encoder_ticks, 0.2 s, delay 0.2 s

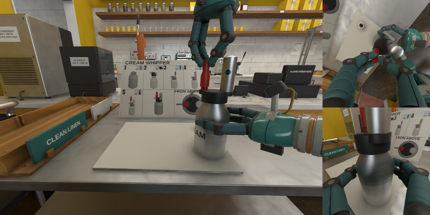R joints 32 16 -18 102 68 -44 49, 522 47 103, 46 87 -15, 88 -47 0, 72, tips 0 -47 145, 12 41 146, -12 42 146. L joints 119 45 -87 77 -68 90 -70, 524 75 243, 1 0 -100, -58 -81 0, 3, tips 0 11 145, 12 -6 145, -12 -11 146. Torso joints 468. Base. Head 25 17. Camera 192 39 224, 87 40 -29, 42 -91 0
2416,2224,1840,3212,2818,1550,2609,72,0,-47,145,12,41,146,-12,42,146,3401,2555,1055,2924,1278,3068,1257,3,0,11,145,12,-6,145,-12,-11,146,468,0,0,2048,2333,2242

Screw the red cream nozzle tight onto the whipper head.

2417,2223,1840,3211,2818,1550,2611,57,0,-5,134,12,9,139,-12,10,139,3361,2555,1122,2929,1233,3105,741,0,0,-10,134,12,8,139,-12,7,138,468,0,0,2048,2332,2241
